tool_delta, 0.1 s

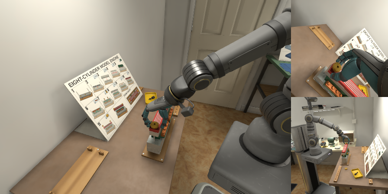R 30 351 370, 2 100 0, -95 2 31, 34, tips 13 16 105, 20 63 105, 6 63 106. Base. Camera 521, -1 54 84, 100 1 0

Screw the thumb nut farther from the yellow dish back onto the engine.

R499503498498500459501t500500500i500500500m500500500 B500500500
